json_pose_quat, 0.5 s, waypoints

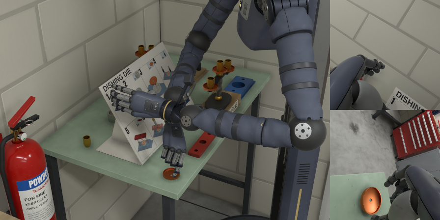R 366 168 40, 30 7 -95, -22 98 0, 40, tips 15 10 125, 15 87 126, 6 44 74, -10 41 65, -21 39 59. L 477 133 303, 36 -91 -18, -90 -29 -32, 96, tips 15 12 123, 21 -106 124, 4 -106 125, -13 -107 122, -28 -104 102. Base. Camera 447 1398 989, -4 -86 -51, -100 6 -2
{"right": {"position": [0.366, 0.168, 0.040], "rotation": [0.156, -0.108, 0.982, 0.019], "gripper": 0.040, "thumb": [0.015, 0.010, 0.125], "index": [0.015, 0.087, 0.126], "middle": [0.006, 0.044, 0.074], "ring": [-0.010, 0.041, 0.065], "little": [-0.021, 0.039, 0.059]}, "left": {"position": [0.477, 0.133, 0.303], "rotation": [0.268, 0.557, -0.530, 0.580], "gripper": 0.096, "thumb": [0.015, 0.012, 0.123], "index": [0.021, -0.106, 0.124], "middle": [0.004, -0.106, 0.125], "ring": [-0.013, -0.107, 0.122], "little": [-0.028, -0.104, 0.102]}, "base": [0.000, 0.000, 0.000]}

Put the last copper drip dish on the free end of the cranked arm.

{"right": {"position": [0.365, 0.168, 0.014], "gripper": 0.049, "thumb": [0.015, 0.004, 0.124], "index": [0.015, 0.090, 0.125], "middle": [0.006, 0.044, 0.075], "ring": [-0.010, 0.040, 0.066], "little": [-0.021, 0.039, 0.060]}, "left": {"position": [0.476, 0.133, 0.303]}}
